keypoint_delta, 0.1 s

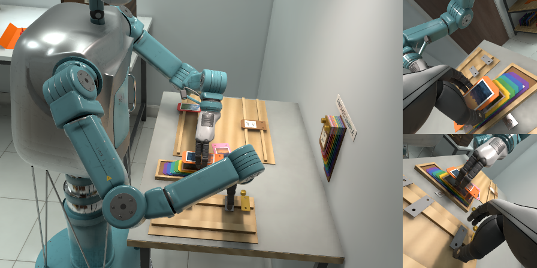R 136 764 840, 0 100 1, 8 -1 100, 66, tips 15 7 125, 21 87 126, 4 87 126. L 55 742 975, 0 100 0, 5 0 100, 55, tips 15 -13 124, 21 -83 125, 4 -83 125. Base. Camera 808, 4 56 83, 100 -7 0

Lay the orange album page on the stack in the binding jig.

R500500500500500504500500495t500500500i500500500m500500500 L501502502500500485501500514t500496500i500501500m500502500
